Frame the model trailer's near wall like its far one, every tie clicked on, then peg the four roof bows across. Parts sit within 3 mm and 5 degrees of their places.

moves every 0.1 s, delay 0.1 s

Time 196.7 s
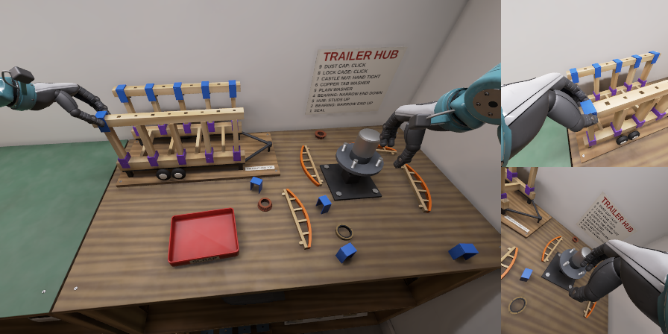C546 R572583341500600500505500600050t515514624i521579626m504579625e612575271 L400585373557582509515501401025t517475624i521436626m504436625e374559274 E503546

L500506500
L500509500
L500511500
L500513500
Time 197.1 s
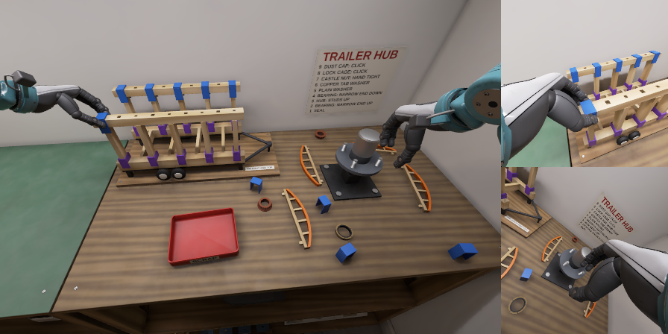C546 R572583341500600500505500600050t515514624i521579626m504579625e611575271 L400586374557581510515502401024t517475624i521436626m504435625e374560274 E503546

L500515500
L500518500
L501520500
L501522500
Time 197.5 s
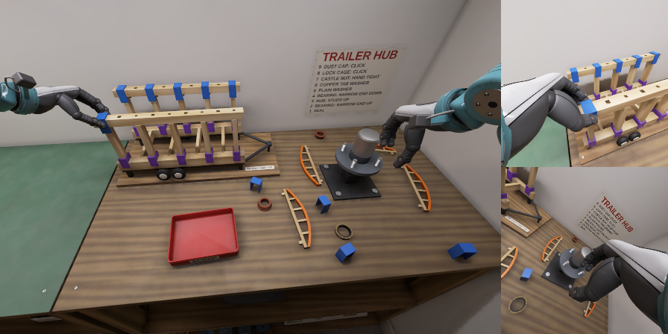C546 R572584341500600500505500600050t515514624i521579626m504579625e611575272 L399586374558581511515503401024t517475624i521436626m504436625e374560274 E503546

L501524500
L501526500
L501528500
L499502503499500500500
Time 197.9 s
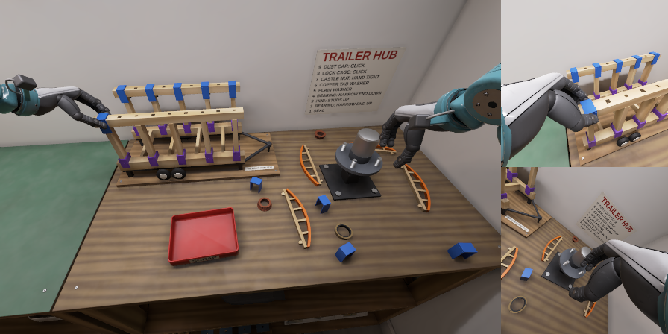C546 R572584341500600500505500600050t515514624i521579626m504579625e611575272 L399587374558580512515503401024t518475624i521436626m504436625e374561274 E503546

L499502503499500500500
hold
hold
R500500500
